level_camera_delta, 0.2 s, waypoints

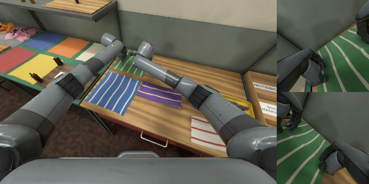R 49 509 601, 1 100 4, 26 -4 96, 4, tips 18 39 122, 25 60 124, 6 58 124, -13 41 60. L -116 508 672, 1 100 4, -28 4 -96, 21, tips 17 -27 123, 25 -65 124, 6 -65 125, -13 -41 67. Base. Head 0 55. Camera 1305, 0 82 58, 100 0 0

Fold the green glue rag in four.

R500503500500500500504t499496501i500500500m500500500r500499503 L499505500500500500506t499507501i500500500m500500500r500500499 B500500500
